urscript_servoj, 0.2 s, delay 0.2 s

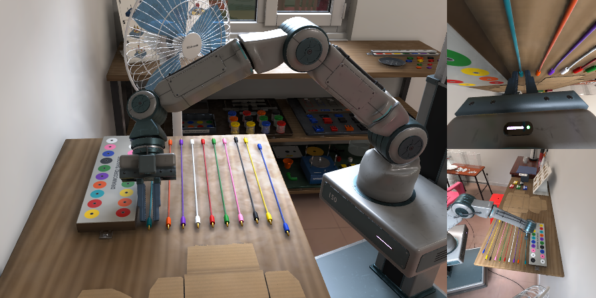R joints 13 44 -1 73 50 68 73, 713 3 16, 23 67 -71, -95 32 0, 15. Torso joints 305. Camera 869 646 545, -38 -78 -50, -90 43 2
servoj([0.2316, 0.7705, -0.0106, 1.2810, 0.8743, 1.1803, 1.2664])
rq_move(221)
set_torso([0.305])

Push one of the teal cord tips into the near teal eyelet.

servoj([0.2272, 0.7755, -0.0130, 1.2833, 0.8696, 1.1695, 1.2634])
rq_move(255)
